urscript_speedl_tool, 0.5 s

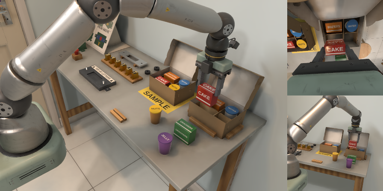R 229 462 684, 0 100 0, 62 0 -78, 66. Base. Camera 610, 0 59 81, 100 0 0

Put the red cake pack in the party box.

speedl(in_tool([0.001, -0.001, 0.069, -0.01, 0.01, -0.02]), a=5)
rq_move(111)
set_base([0.000, 0.000, 0.000])
